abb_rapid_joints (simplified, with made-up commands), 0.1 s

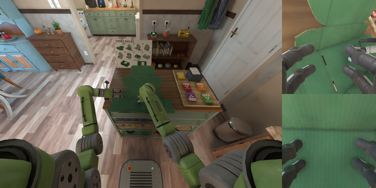R joints -22 -16 86 33 21 -97 140, 576 -34 933, 38 1 -92, 2 -100 0, 79, tips 18 -48 147, 18 47 146, -18 48 147, -18 -48 147. L joints 19 -8 59 58 90 -113 102, 592 160 999, 41 -71 -58, -44 -71 56, 45, tips 18 30 147, 18 -30 147, -18 -30 147, -18 30 147. Torso joints 738. Base. Head 0 50. Camera 111 1 1580, 64 0 -77, 0 -100 0
T_ROB_R: MoveAbsJ [-22.1,-16.3,85.8,32.6,21.4,-97.1,140.0], v10, fine, tool0;
T_ROB_R: g_MoveTo 79.2;
T_ROB_R: Set_thumb [18.4,-48.0,146.7];
T_ROB_R: Set_index [18.4,47.2,146.5];
T_ROB_R: Set_middle [-18.4,47.7,146.8];
T_ROB_R: Set_ring [-18.4,-47.6,146.5];
T_ROB_L: MoveAbsJ [18.9,-7.6,58.5,58.4,90.4,-113.1,102.2], v10, fine, tool0;
T_ROB_L: g_MoveTo 44.5;
T_ROB_L: Set_thumb [18.4,30.3,146.9];
T_ROB_L: Set_index [18.4,-30.3,146.6];
T_ROB_L: Set_middle [-18.4,-29.8,146.6];
T_ROB_L: Set_ring [-18.4,30.2,147.0];
Set_torso [737.6];
Set_base [0.0,0.0,0.0];
Set_head [0.1,50.1];

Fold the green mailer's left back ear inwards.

T_ROB_R: MoveAbsJ [-20.8,-21.1,85.8,37.6,18.0,-93.4,140.2], v200, fine, tool0;
T_ROB_R: g_MoveTo 79.4;
T_ROB_R: Set_thumb [18.4,-48.1,146.6];
T_ROB_R: Set_index [18.4,47.7,146.5];
T_ROB_R: Set_middle [-18.4,48.2,146.8];
T_ROB_R: Set_ring [-18.4,-48.1,146.5];
T_ROB_L: MoveAbsJ [19.0,-2.2,53.3,55.7,86.3,-106.2,87.5], v300, fine, tool0;
T_ROB_L: g_MoveTo 44.3;
T_ROB_L: Set_index [18.4,-29.9,146.5];
T_ROB_L: Set_middle [-18.4,-29.1,146.5];
T_ROB_L: Set_ring [-18.4,30.2,146.9];
Set_torso [736.5];
Set_base [0.1,0.0,0.0];
Set_head [0.2,50.1];
